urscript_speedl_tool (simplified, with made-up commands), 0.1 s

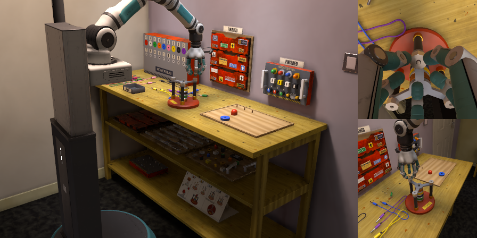R 100 519 2185, 0 100 0, -54 0 -84, 37, tips 0 -26 146, 25 -8 147, 15 21 147, -16 21 146, -25 -8 146. Base. Camera 704, 0 35 94, 100 -1 0

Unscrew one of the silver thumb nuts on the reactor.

speedl(in_tool([-0.003, 0.003, 0.080, 0.00, 0.00, 0.00]), a=5)
rq_move(195)
set_thumb([0.000, 0.000, 0.000])
set_index([0.000, 0.000, 0.000])
set_middle([0.000, 0.000, 0.000])
set_ring([0.000, 0.000, 0.000])
set_little([0.000, 0.000, 0.000])
set_base([0.000, 0.000, 0.00])
